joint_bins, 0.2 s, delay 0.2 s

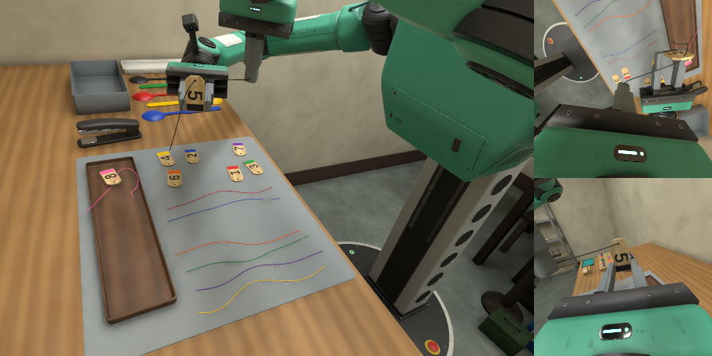R joints 50 58 -54 113 142 -24 110, 589 -127 231, 35 94 0, 94 -35 1, 29. L joints 109 2 -88 88 109 -92 139, 490 -128 274, 0 -2 -100, 79 -61 1, 0. Torso joints 569. Base. Camera 746 374 483, -43 -67 -60, -88 45 13

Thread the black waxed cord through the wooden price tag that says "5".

128 127 129 126 128 127 127 0 128 128 129 131 128 128 127 1 128 128 128 128
